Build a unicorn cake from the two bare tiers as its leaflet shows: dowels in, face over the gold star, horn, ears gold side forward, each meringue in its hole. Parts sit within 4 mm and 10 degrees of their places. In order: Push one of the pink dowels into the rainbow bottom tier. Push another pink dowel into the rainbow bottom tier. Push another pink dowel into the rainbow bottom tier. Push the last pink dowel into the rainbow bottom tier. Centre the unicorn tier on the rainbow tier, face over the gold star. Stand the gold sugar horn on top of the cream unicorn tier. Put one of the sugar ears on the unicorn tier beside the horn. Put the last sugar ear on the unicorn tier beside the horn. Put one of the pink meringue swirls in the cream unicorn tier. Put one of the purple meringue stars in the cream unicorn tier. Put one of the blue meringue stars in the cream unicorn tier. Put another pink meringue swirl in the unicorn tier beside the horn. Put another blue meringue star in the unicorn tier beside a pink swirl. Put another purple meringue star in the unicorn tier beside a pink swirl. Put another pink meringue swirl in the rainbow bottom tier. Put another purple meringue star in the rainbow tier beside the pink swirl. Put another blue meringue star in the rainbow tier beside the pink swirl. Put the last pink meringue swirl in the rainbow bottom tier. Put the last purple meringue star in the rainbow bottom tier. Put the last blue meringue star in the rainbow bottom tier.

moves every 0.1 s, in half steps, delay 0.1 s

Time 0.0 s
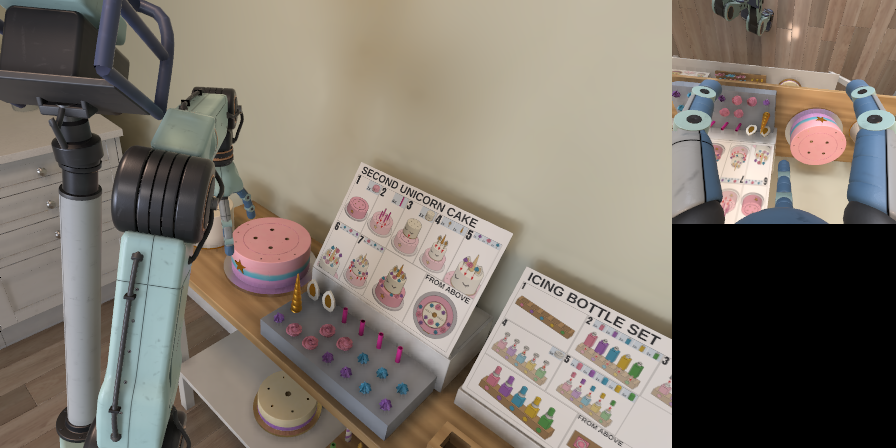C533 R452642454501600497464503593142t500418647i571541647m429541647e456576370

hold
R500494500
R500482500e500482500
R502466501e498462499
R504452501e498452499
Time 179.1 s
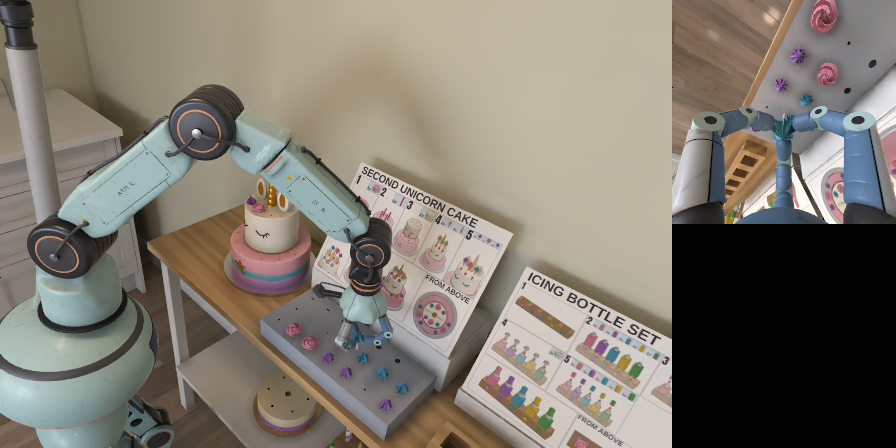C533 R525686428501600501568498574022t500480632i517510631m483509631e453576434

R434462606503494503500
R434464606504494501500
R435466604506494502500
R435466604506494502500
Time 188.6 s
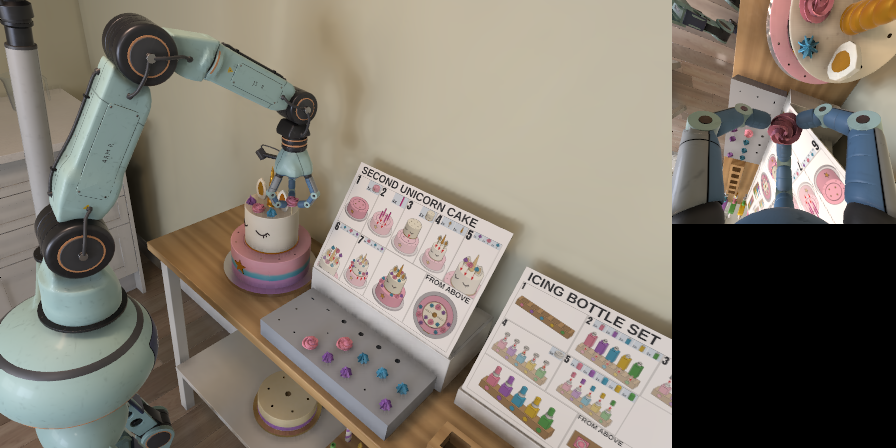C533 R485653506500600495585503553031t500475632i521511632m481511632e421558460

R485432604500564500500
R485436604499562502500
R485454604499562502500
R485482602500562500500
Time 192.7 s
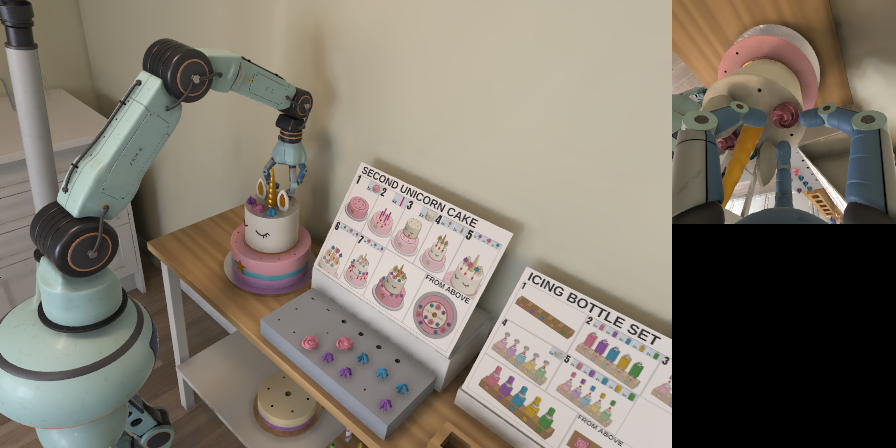C533 R478663541496600495598503479038t500472632i523513632m476513632e429573482

R508372500t500504499i496498498m504498498
R514380487t500500499i498499500m501499500
R533422449t500500501i501501501m499501501
R553474411500502500500t500499501i502501501
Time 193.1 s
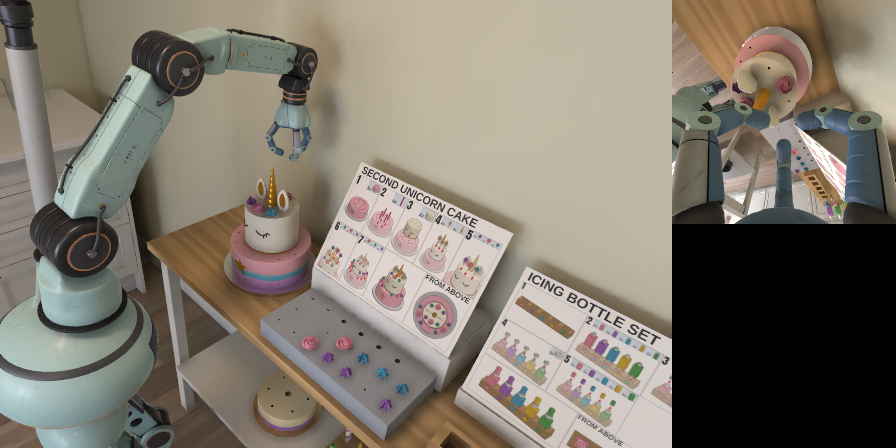C533 R481638539496600495598503479033t500474632i521512632m479512631e426568478

R562520391m499501501
R560548392501502498500
R557564396501500498500
R556564398501500498500
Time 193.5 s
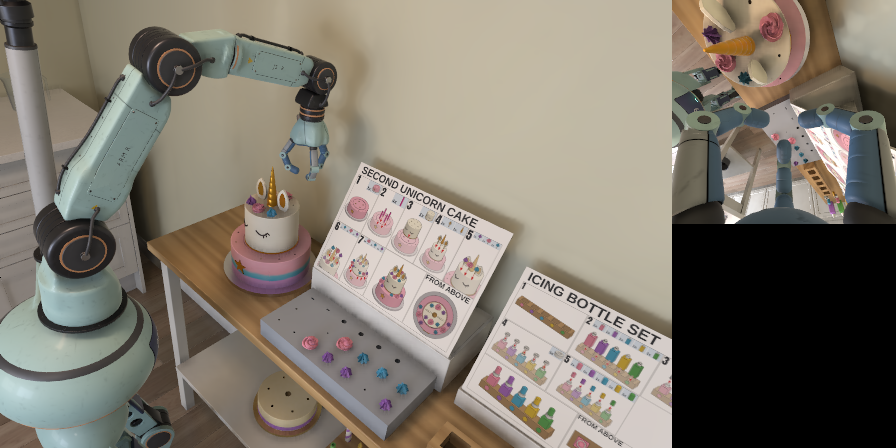C533 R493643516496600496598503478036t500474633i522513632m477513633e428565468

R556564398
R555566395501502498500
R555566395
R554564399501500498500
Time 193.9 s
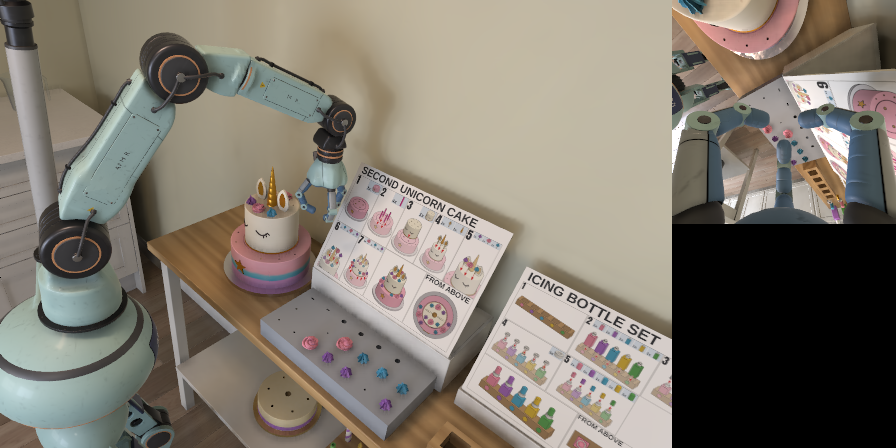C533 R506658494497600498597503477036t500474633i522513632m477513633e434565461

R556566398501500498500
R556566398
R557568396501502498500
R556566398501502496500
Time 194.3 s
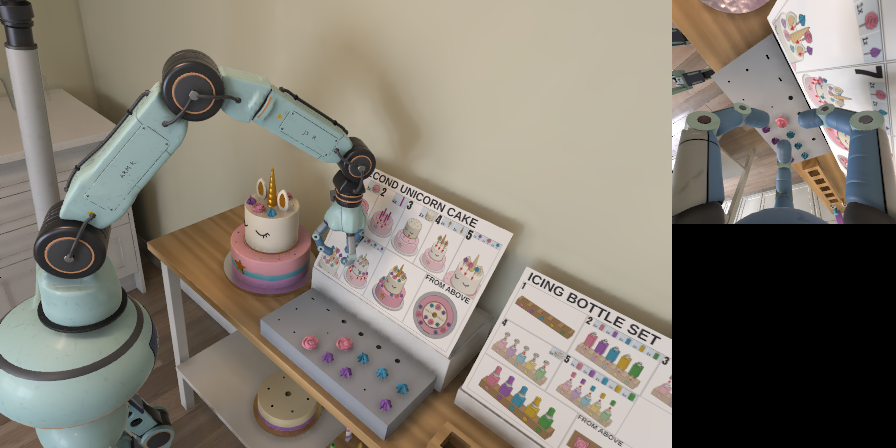C533 R518672472497600498597502477036t500474633i522513632m477513633e443570454

R557566396
R554566397
R556566398
R558566398501500496500
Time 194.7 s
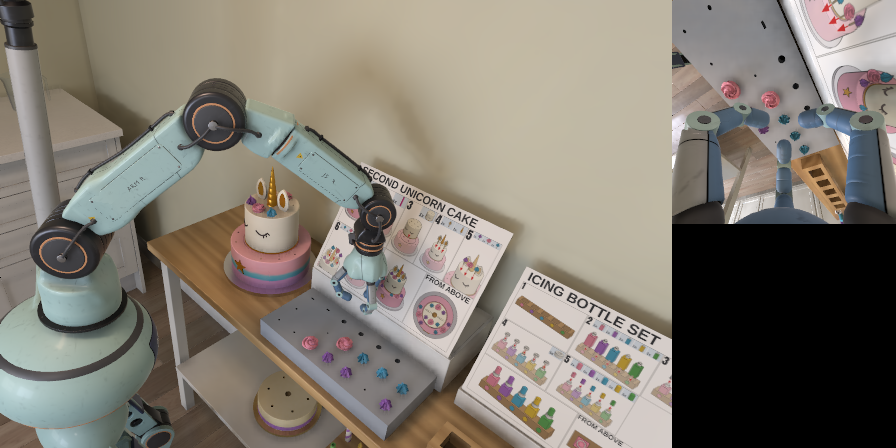C533 R530686449498600499597502476036t500474633i522513632m477513633e455579446

R555564401
R549562408
R535556435
R521544464499502498500
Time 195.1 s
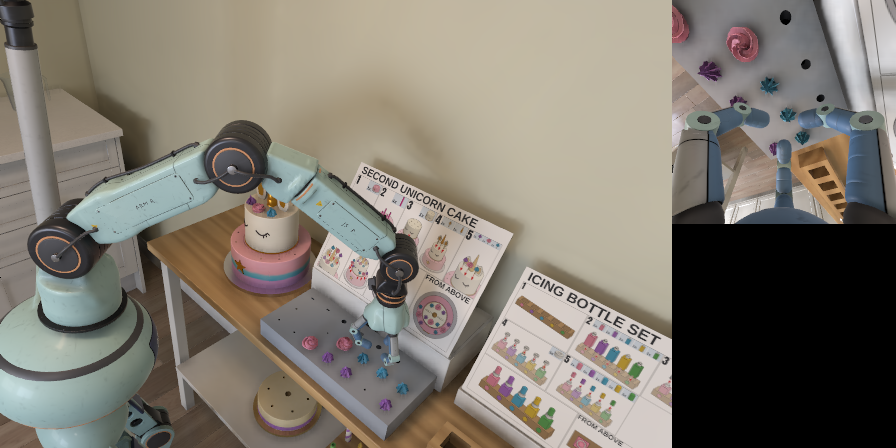C533 R541700428499600500597501476036t500474633i522513632m477513633e466593435

R508524486
R503508497501500498500
hold
hold
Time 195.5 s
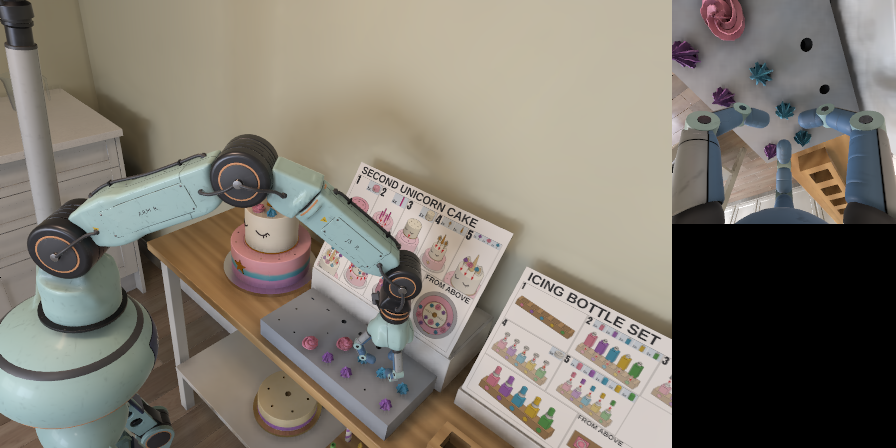C533 R543705425500600500597500476036t500474633i522513632m477513633e469598432

R501520504t500501500
R501542504t500503499i497498499m503498499
R501546502t500502500i498499500m502499500
R500538500t500502499i498499499m503498499
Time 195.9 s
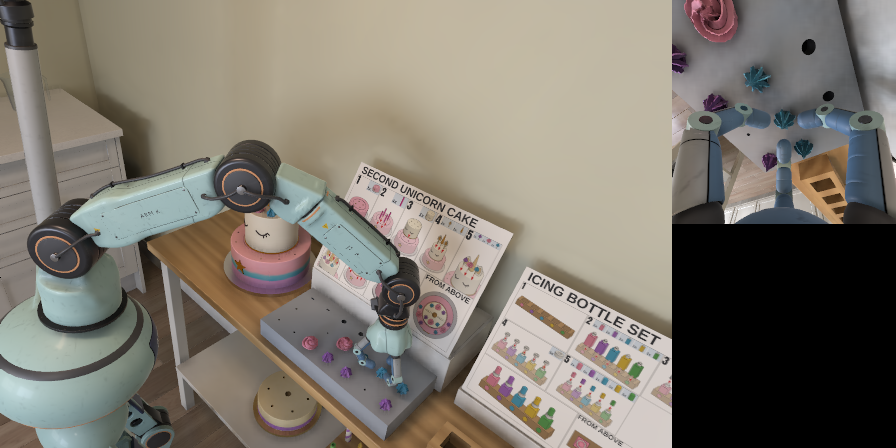C533 R543711426500600500597500476033t500476632i521512632m479512632e470601432

R500522500t500499500i500500501m500500501
Rt500501499i498499499m503498499
Rt500502500i496498499m504498499
hold
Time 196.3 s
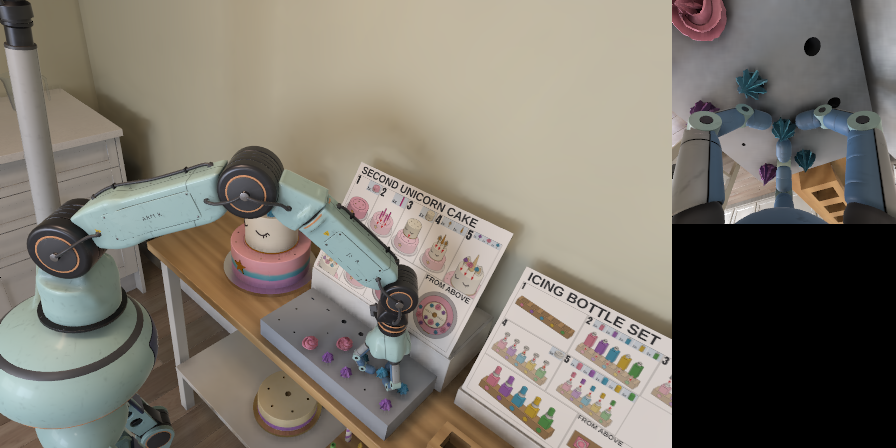C533 R543714426500600500597500476029t500477631i519511631m481511631e472603432

Rt500502500i497498499
Rt500502500i498498499m502499499
Rt500502500i498499499
Rt500502500m502498499
Ri497499499
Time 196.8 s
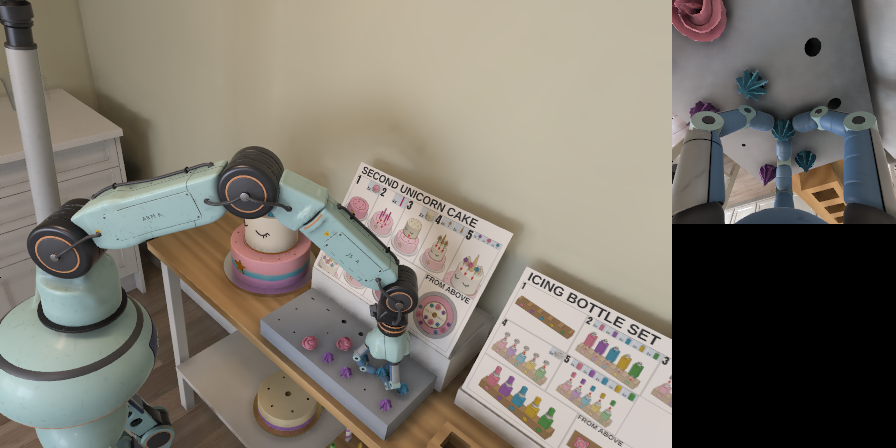C533 R543714426500600500597500476023t500479631i517510631m483510631e472603432

R500498500m503498499
R500480500
R500454500t500502500
R500424500i498498499m502499499
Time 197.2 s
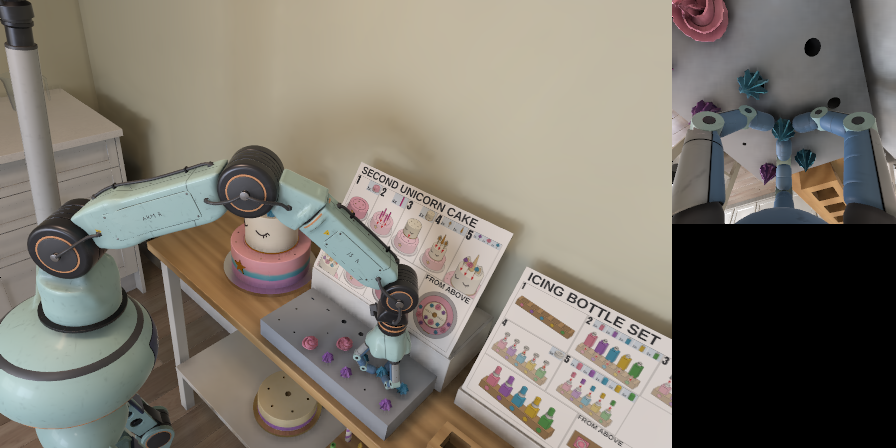C533 R543713426500600500597500476023t500479631i516510631m484509631e471602432

R500400500
R499386504
R492382514
R479388538498498501500
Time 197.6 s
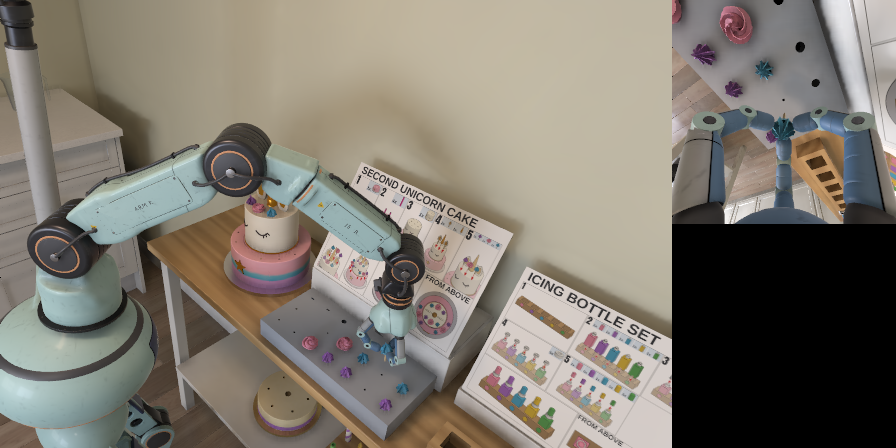C533 R543692426501600500597499476022t500479632i516510631m484509631e465592433

R463402562498496501500
R449424583498496501500
R441442597498496501500
R437458605498496501500
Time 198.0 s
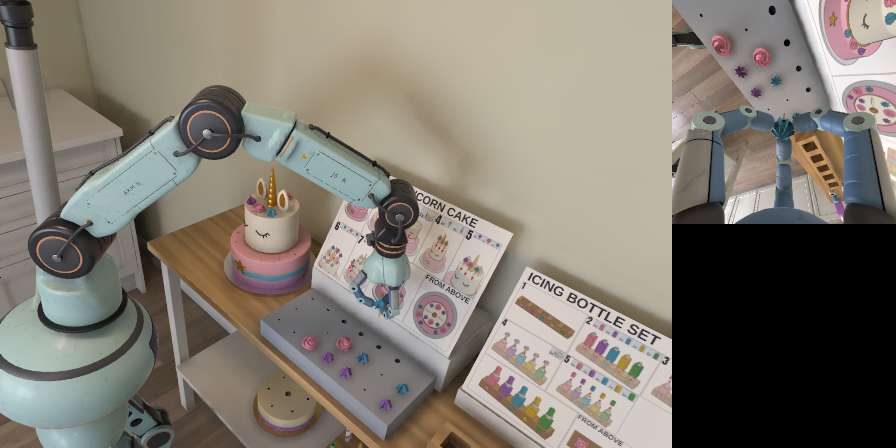C533 R535671438501600499598499478022t500479632i516510631m484509631e454578439

R437468605498496501500
R436470608498494501500
R436470608498494501500t500503498m502500500
R436468608497494503500
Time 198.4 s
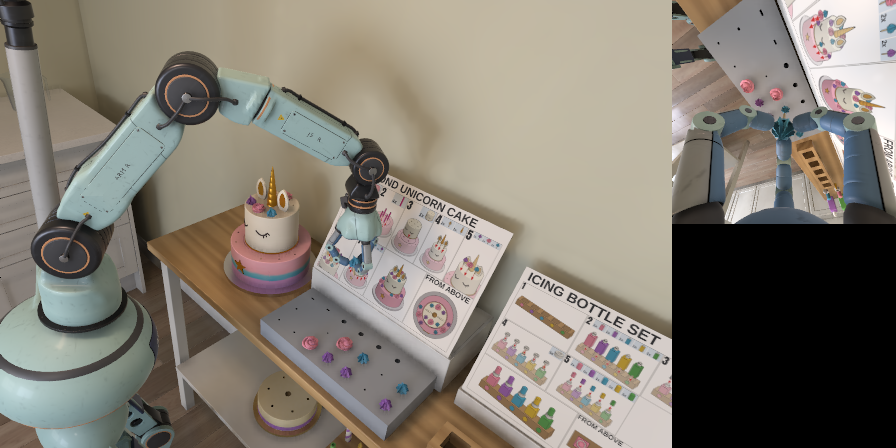C533 R522663461501600496598498481022t500479632i516510631m484509631e442568449

R436468607
R436470608499496502500
R434470606498494501500
R436470607498494501500
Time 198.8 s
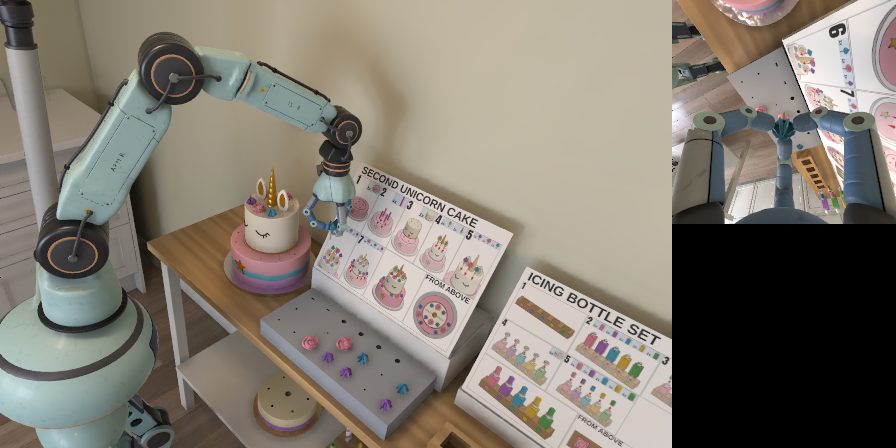C533 R508656484500600494599499485022t500480631i516510631m484510632e433564457

R436470607499494502500
R436470607499496502500
R436470608498496499500
R436470607498494499500
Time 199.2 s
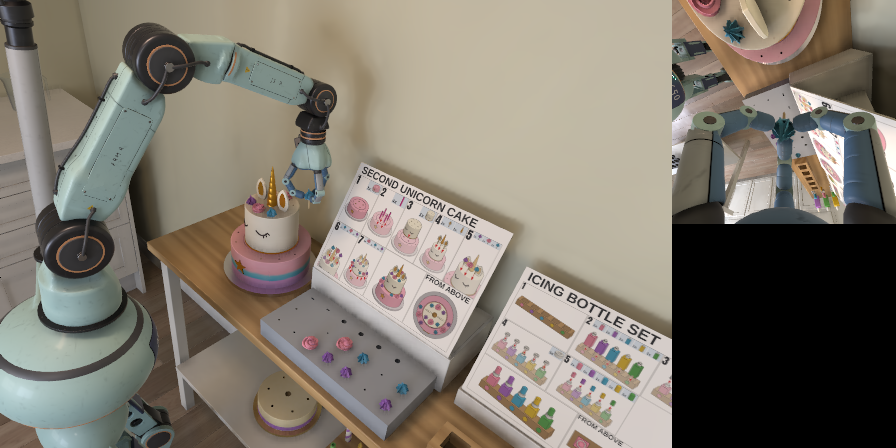C533 R494649508500600492599499489022t500480631i516510631m484510632e426562464

R436470607499494502500
R436470607499496502500
R439478603498496501500
R442506594498494501500
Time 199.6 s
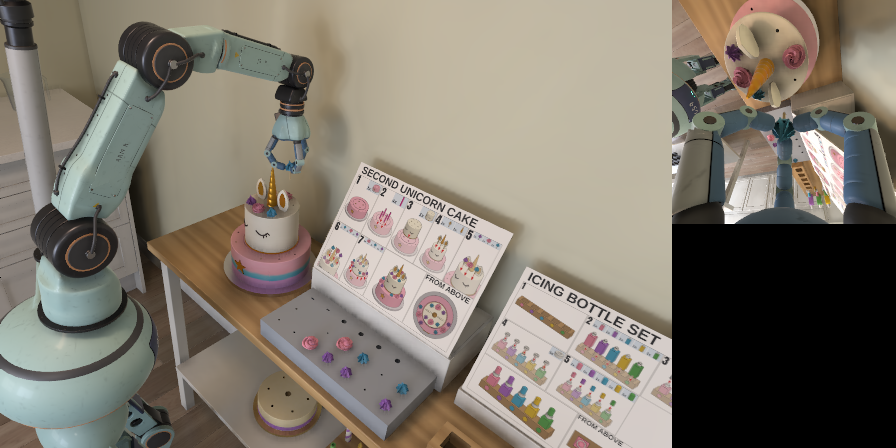C533 R480643531501600490600498493022t500480631i516510631m484510632e423564473

R451540577
R468570547500498500500
R484586520
R495576503
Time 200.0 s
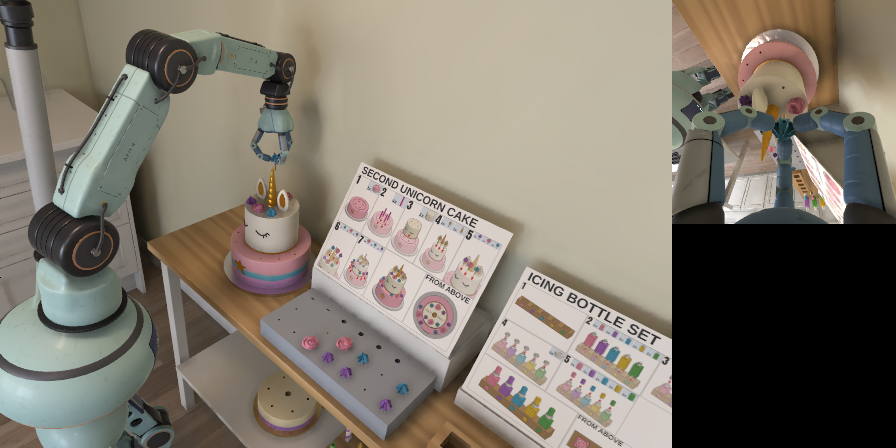C533 R469650547501599488600498496022t500480631i516510631m484510632e422570484

R499558498
R501528498
R501510498
hold
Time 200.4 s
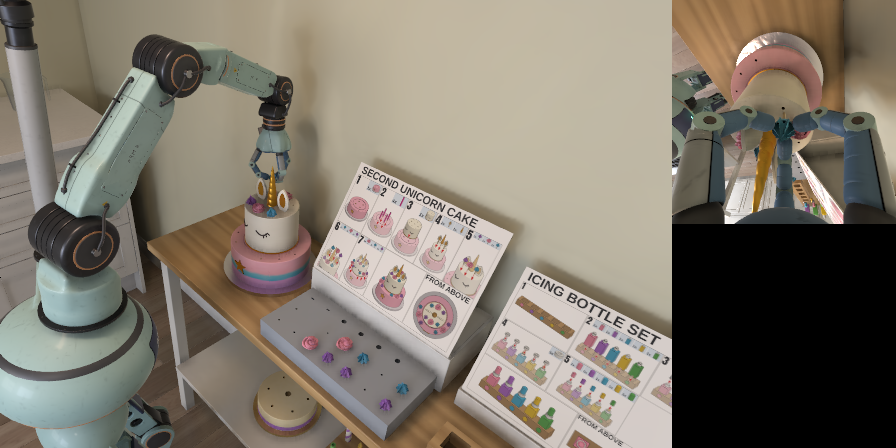C533 R469662548501599488600498496022t500480631i516510631m484510632e424572486

R500500500
hold
R498506499t500502499i498498499m503498498
R497514497
R499516498
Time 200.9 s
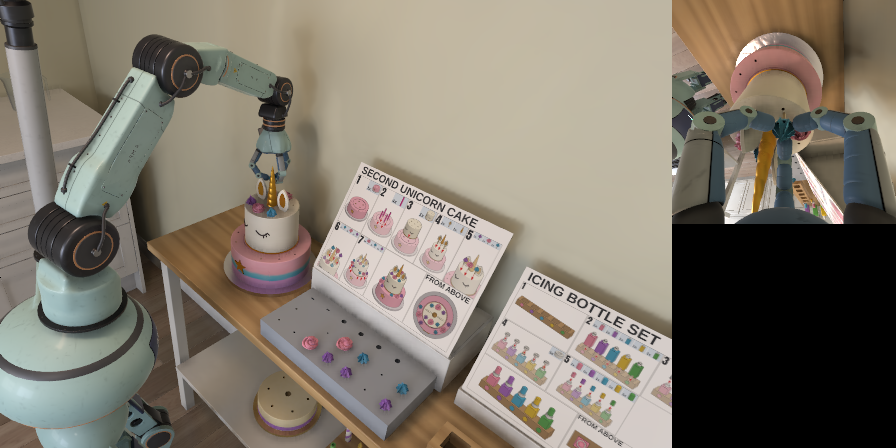C533 R469663547501599489600498496022t500480631i516510631m484510631e424572486

R501512496
R501510496
R501508498
hold
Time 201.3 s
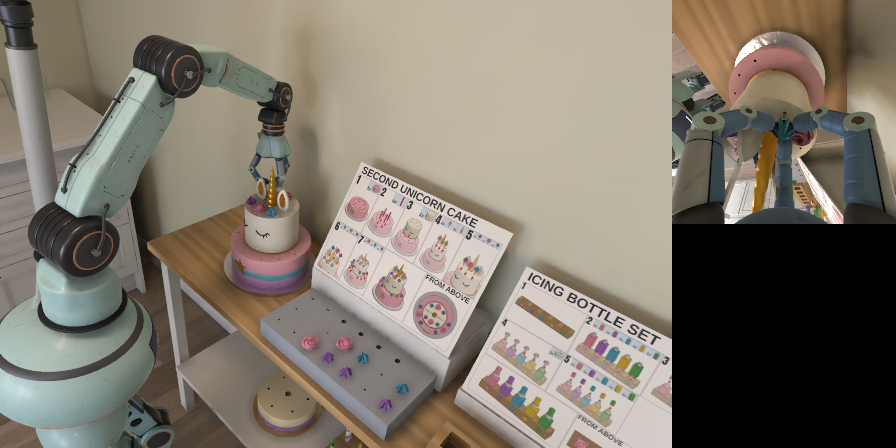C533 R469666547501599489600498496022t500480631i517510631m484510631e424572486

hold
hold
R501508498
R501516498
R501520498
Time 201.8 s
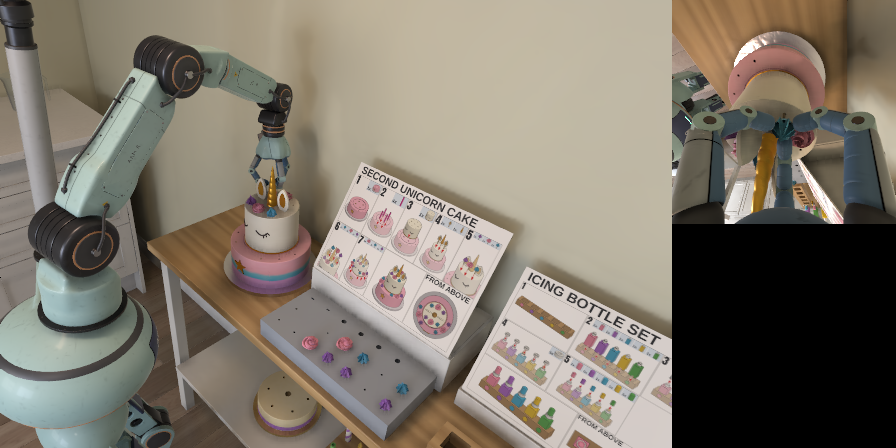C533 R469667547501599489600498496022t500480631i517510631m484510631e424573487

R501518498t500501499i498499499m502499499
Rt500501500i499500500m501500500
R500502500t500499500i501501500m499501500
Rt500497500i503501500m497502500
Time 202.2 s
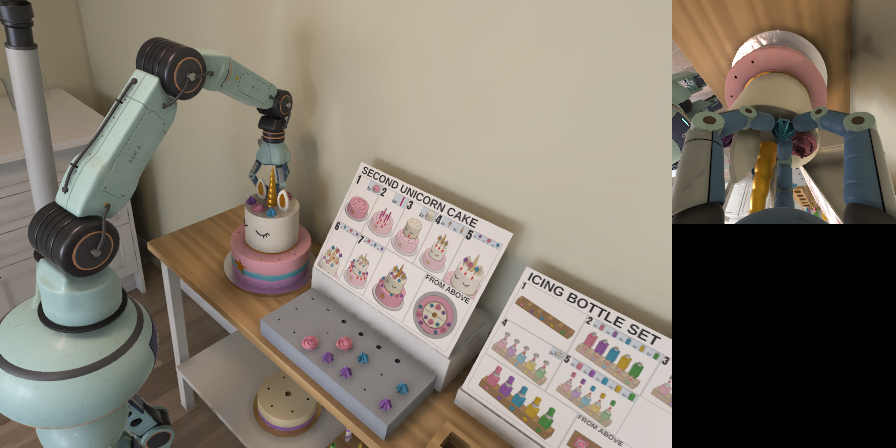C533 R469670546501599489600498496023t500480631i517510631m484510631e425573487

Rt500496500i503502500m497502500
hold
Ri502501501m497501501
Rt500499501
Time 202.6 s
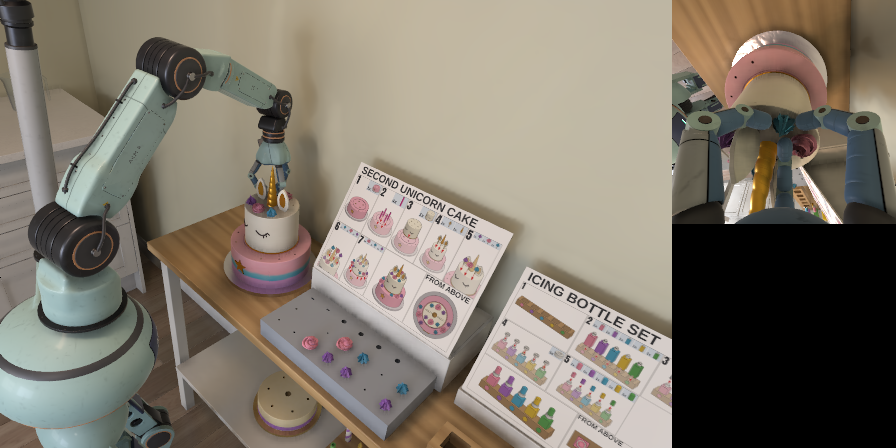C533 R469670546501599489600498496030t500476631i520512632m481512632e425573487

Rt500499501i502500501m498500501
hold
Rm499500500
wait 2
R499478502
R499450504
R498418506
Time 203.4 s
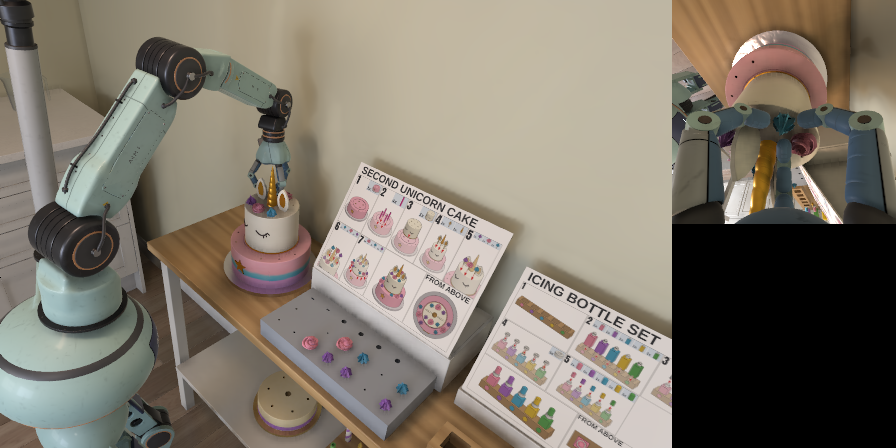C533 R469669546501599489600498496034t500475632i522512633m479512632e424573487

R500394508t500499500i501501500m499501500
R502380507
R505382497499498502500
R519412462499496502500
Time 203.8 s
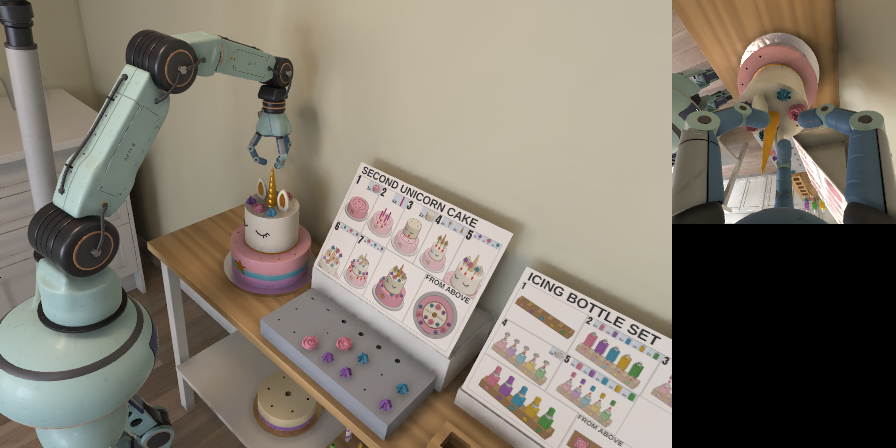C533 R469647548501599489600498496035t500474632i522513633m478513632e421569483

R537454423502494501500
R547500401502492501500
R547536395502492501500
R546556397502494501500
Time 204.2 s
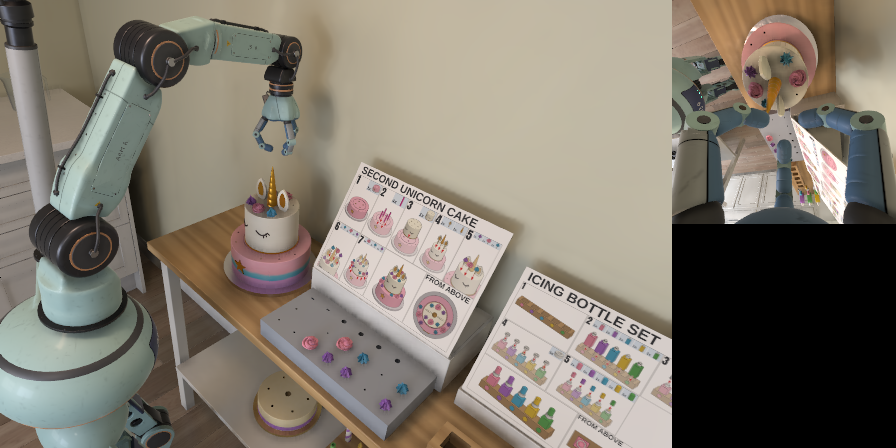C533 R475636534501600491600499501036t500474632i523513633m478513632e420563473

R546562397502494501500
R543560400500492500500
R544560398500492500500
R543560400502492501500
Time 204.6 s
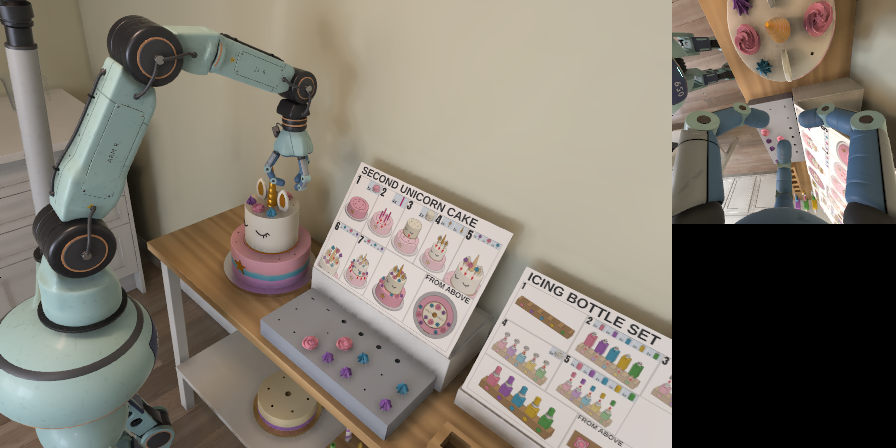C533 R485649511501600492600500506036t500474632i523513633m478513632e422560463

R544562398502492499500
R544562398502492499500
R544562398502492501500
R544562398502494501500
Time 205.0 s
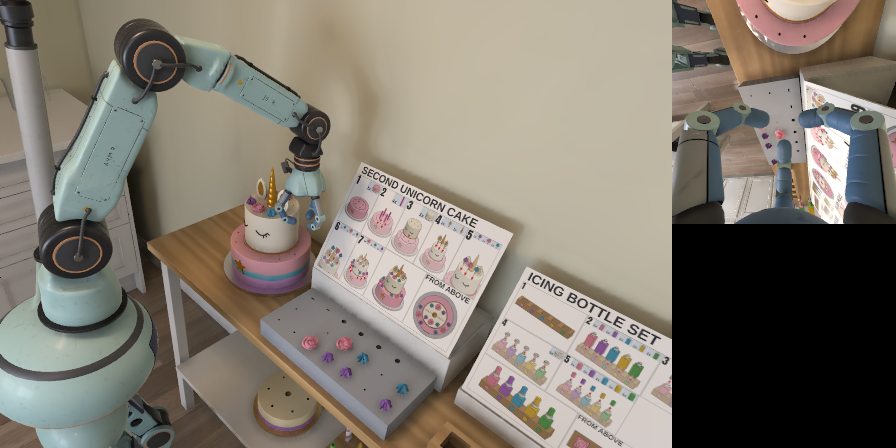C533 R495662489501600495599499512036t500474632i523513633m478513632e426560457

R546562399500494500500
R546562399501492498500
R546562399502492499500
R544562398502492501500
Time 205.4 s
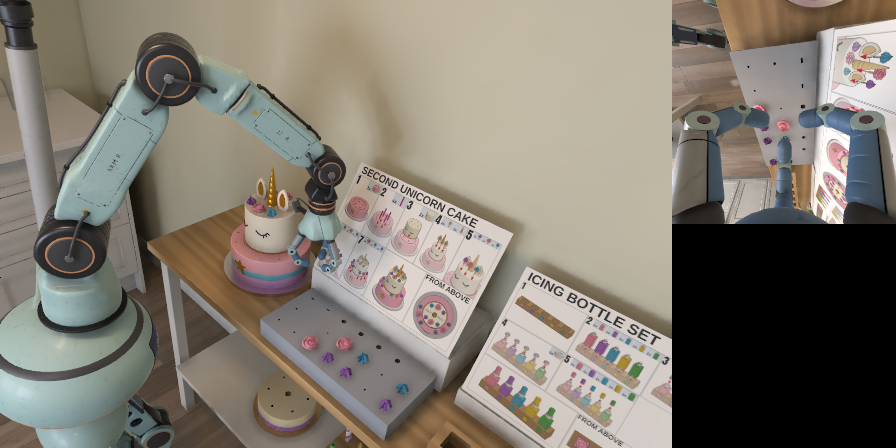C533 R504676467501600497599500517036t500474632i523513633m478513632e435564451

R546562399500492500500
R546562399501494498500
R543562400502494501500
R545560403502492501500
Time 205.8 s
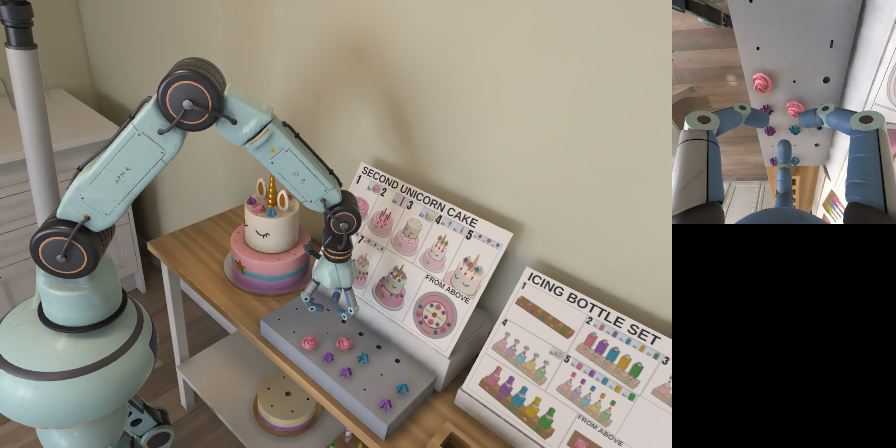C533 R514690445500600499597500523036t500474632i523513633m478513632e447572443

R540556412501494498500
R528550437501496498500
R516540467
R507522490
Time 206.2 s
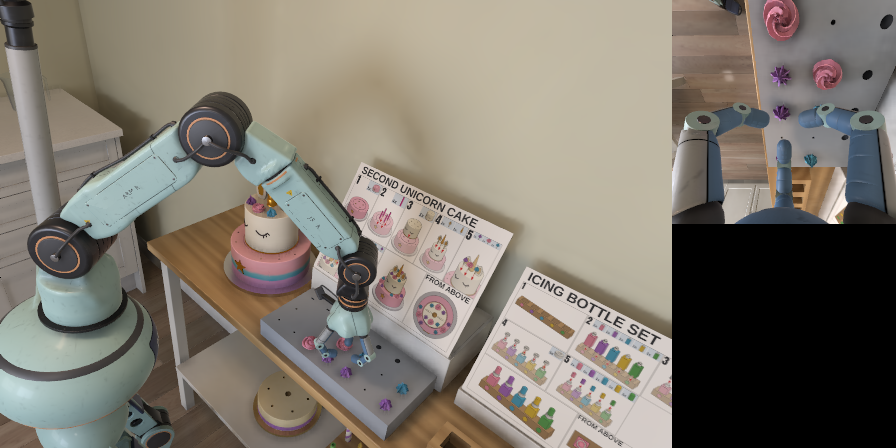C533 R522702427500600501596500527036t500474632i523513633m478513632e458582434

R501508498
hold
hold
R500520500t500501500
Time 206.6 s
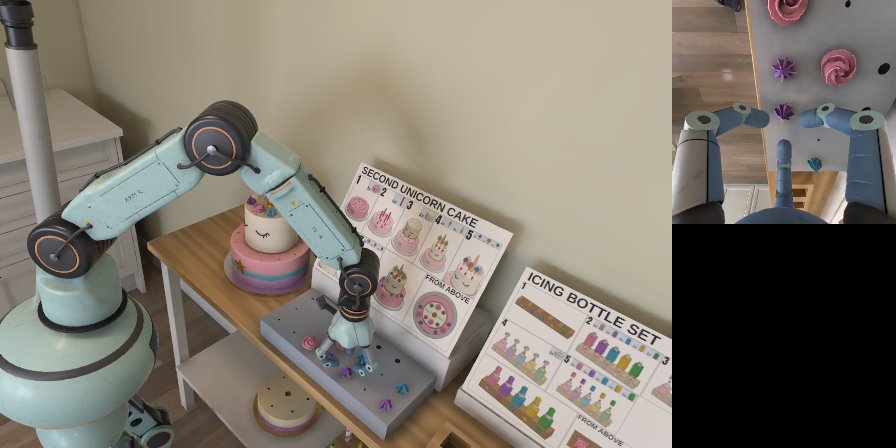C533 R523705425500600500596500527036t500474632i523513633m478513632e460584433

R500540500t500503499i497498498m503498498
R502546501t500503500i498499500m502498500
R499538502t500501499i498499499m502498499
R499522502t500502499i496498499m503498499
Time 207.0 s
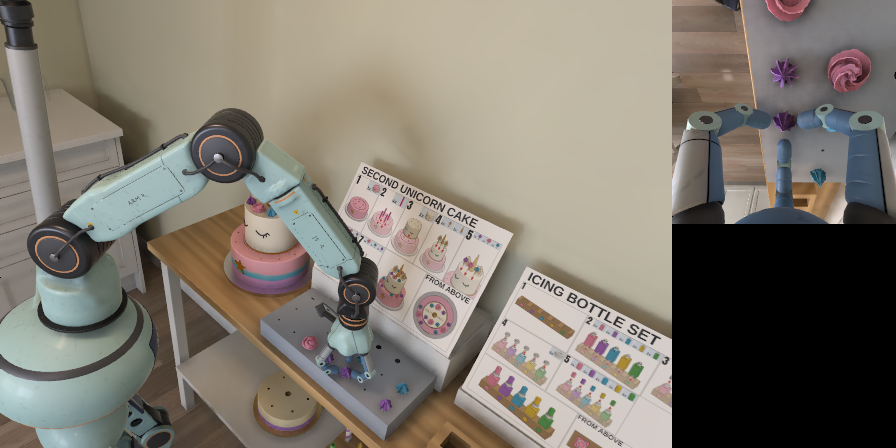C533 R523711425500600500596500527032t500476632i521512632m479512632e462588432

R500506500500498500500t500499500i499500500m501500500
R500502500t500502500i497498499m503499499
Rt500502500i497498499m503498499
hold
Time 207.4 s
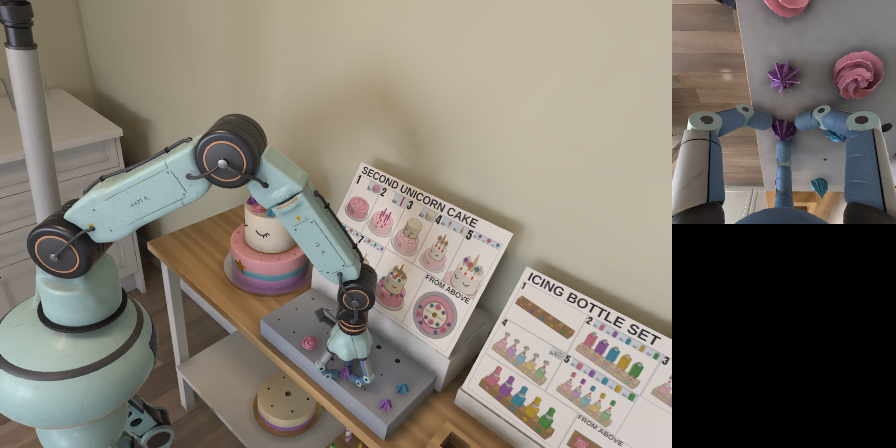C533 R523714425500600500596500528028t500477631i519511631m481511631e464589432

Rt500502500m503498500
Rt500502500i498499500
Rt500502500m503499499
Rt500502500i497498499
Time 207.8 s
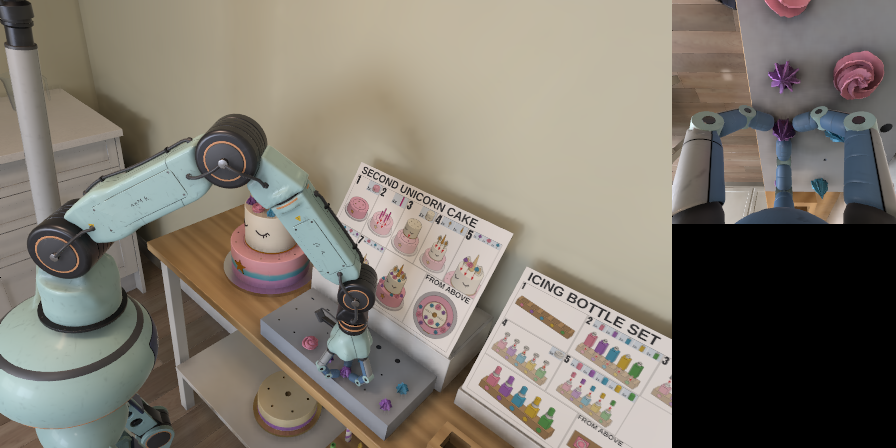C533 R523714425500600500596500528023t500479631i517510631m483510631e464589432

R500498500m503498499
R500478500t500502500
R500454500
R499424504500502500500
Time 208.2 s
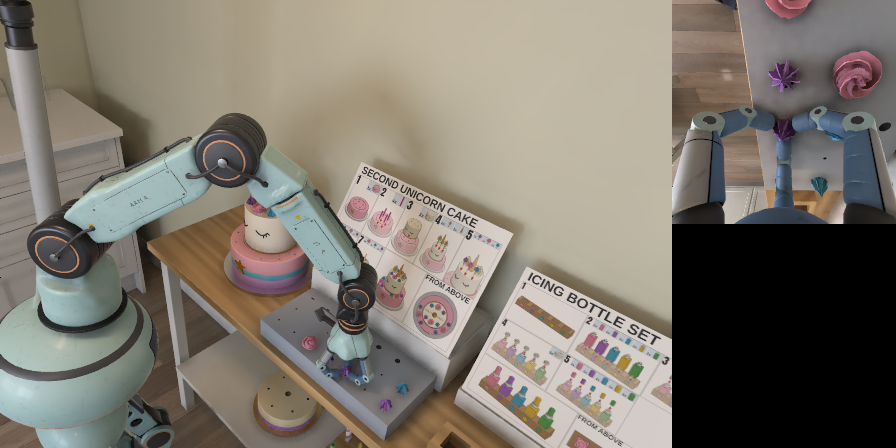C533 R523713425500600500596500528023t500480632i516509631m484509631e463588433

R497406512
R487402540499508502500
R476410568499512502500
R469426593497516503500
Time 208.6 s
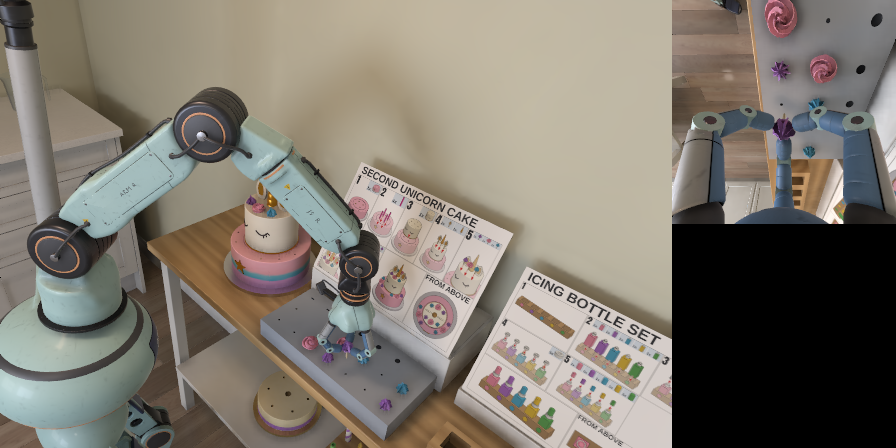C533 R521694429500600500597500525022t500480632i516509631m484509631e454578435

R465442608497520503500
R464454612499520504500
R462458612501520504500
R461460614501520504500
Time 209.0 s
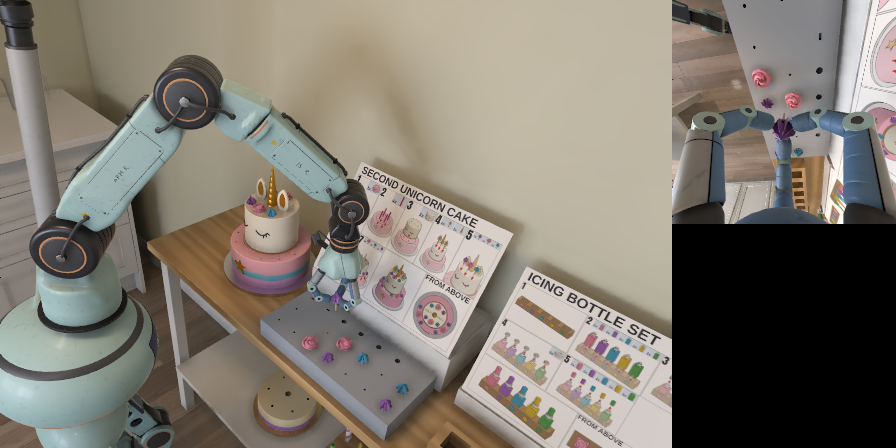C533 R514680451498600498599502512022t500480632i516509631m484509631e444569445

R461460616499520504500
R463460616499520504500
R463460616501522504500
R461460616501522504500
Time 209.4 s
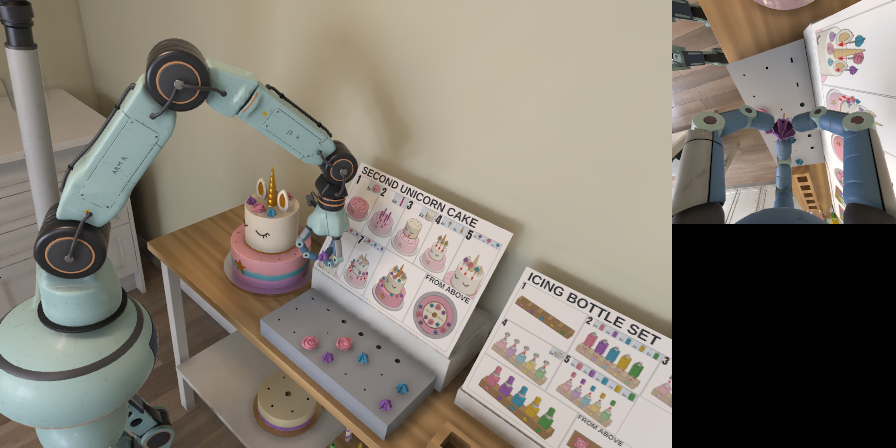C533 R505671476496600497600504497022t500480632i516509631m484509631e437565454

R461460616501520504500
R461460614501520504500
R463460616501520504500
R463462614501520504500t500503498i498499499
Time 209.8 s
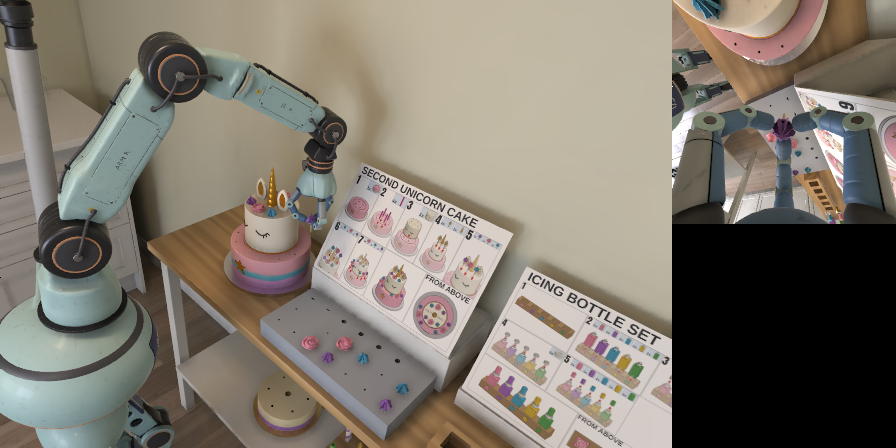C533 R497662501493600498598507481022t500480632i516509631m484509631e433565463

R462466612501520504500
R462486604501518504500
R466510590501516504500
R478530554501510502500
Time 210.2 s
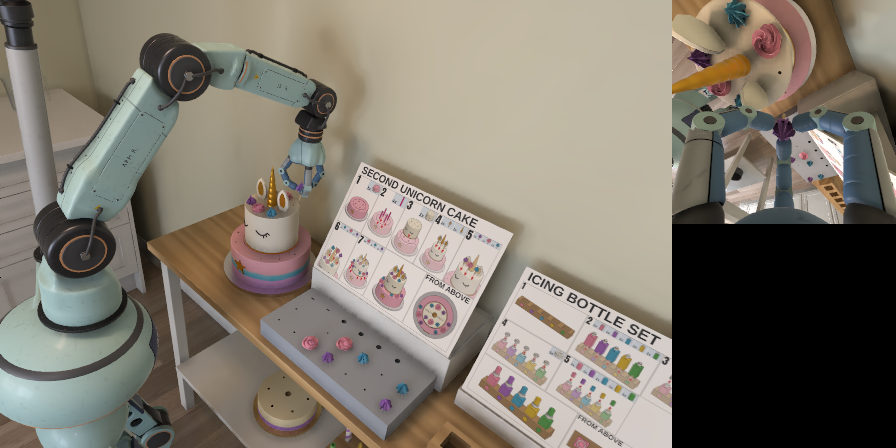C533 R488656525490599499594509467022t500480632i516509631m484509631e432569472

R488540521
R495528503
hold
hold
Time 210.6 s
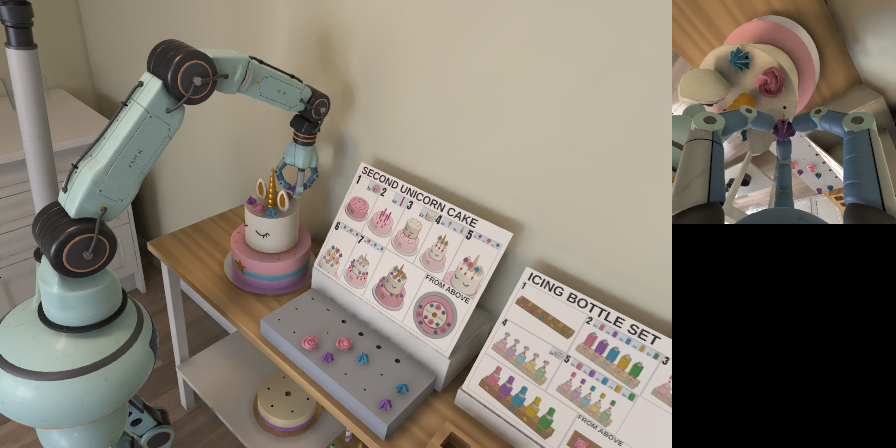C533 R485662533489599499592510463022t500480632i516509631m484509631e433572477

hold
R499510502
R498516506
R497516503
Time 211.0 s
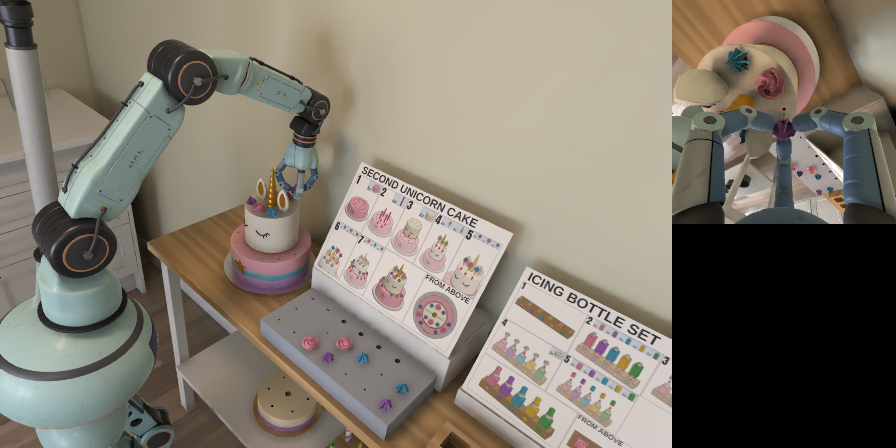C533 R485663533489599500592510463022t500480632i516509631m484509631e433572477

R499512498
R499510496
R501508498
R500506500
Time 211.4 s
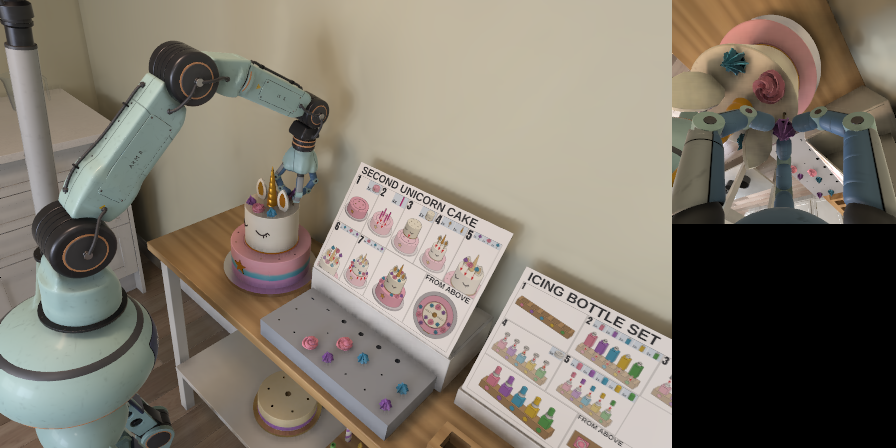C533 R485666533489599500592510463022t500480632i516509631m484509631e433572478

hold
hold
hold
R498506499
R498514499
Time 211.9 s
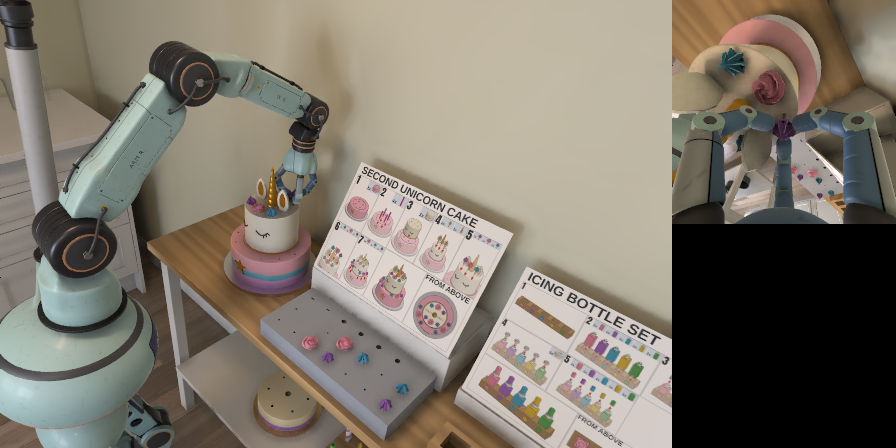C533 R485667533489599500592510463022t500480632i516509631m484509631e433573478

R498520499
R498518499t500502499i498499500
R500510500t500501500i499500500m501499500
Rt500499500i501500500m499501500
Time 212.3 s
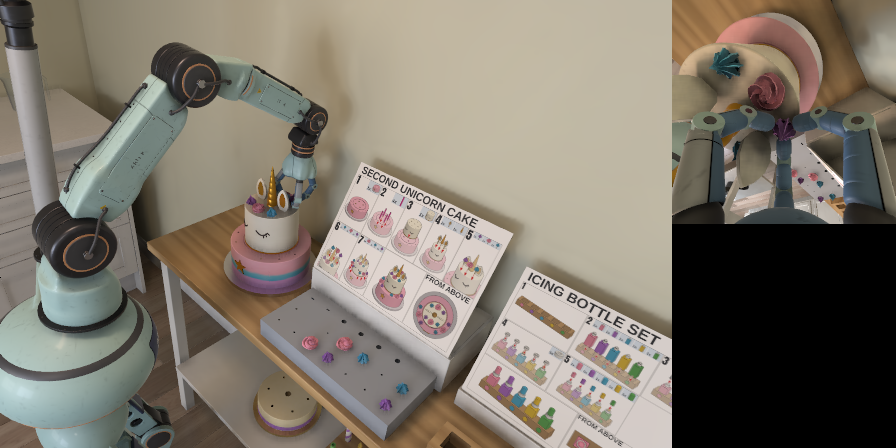C533 R484670533489599500592510463023t500480632i517510632m484509631e434573478

R500500500t500497500i503501499m497502500
Rt500496500i503502500m496502500
Ri503502500
Rt500498500m498501500
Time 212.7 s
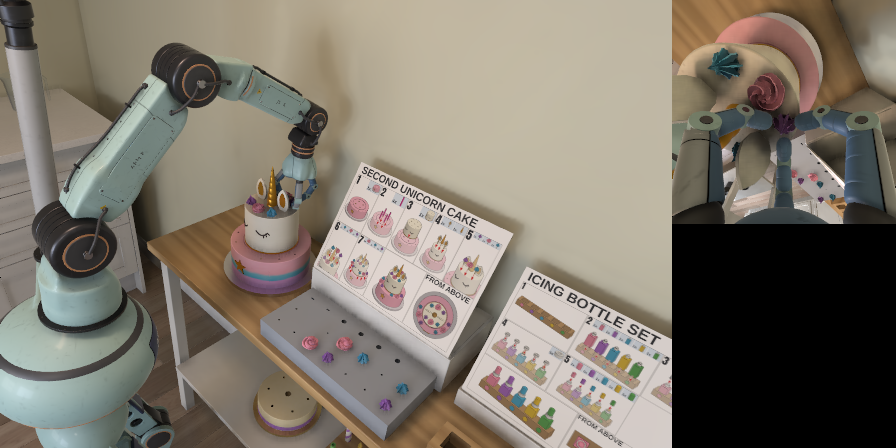C533 R484670533489599500592510463029t500476632i519511631m480511632e434573478

Ri502501501m498501501
Rt500499501
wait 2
R502476501
R504448501
